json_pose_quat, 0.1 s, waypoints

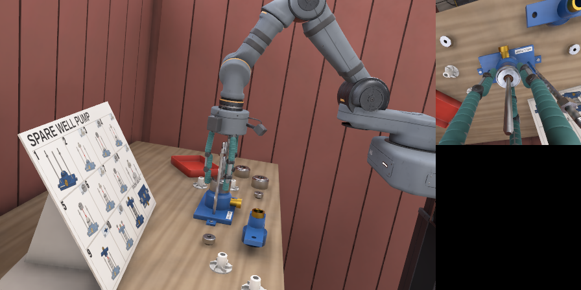R 550 54 86, -1 0 -100, -50 87 0, 56. Base. Camera 461 1018 410, 11 -97 -23, -98 -14 13
{"arm": {"position": [0.550, 0.054, 0.086], "rotation": [0.002, 0.259, -0.966, -0.001], "gripper": 0.056}, "base": [0.000, 0.000, 0.000]}

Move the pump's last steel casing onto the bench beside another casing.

{"arm": {"position": [0.550, 0.054, 0.103], "rotation": [0.001, 0.259, -0.966, -0.001], "gripper": 0.052}}
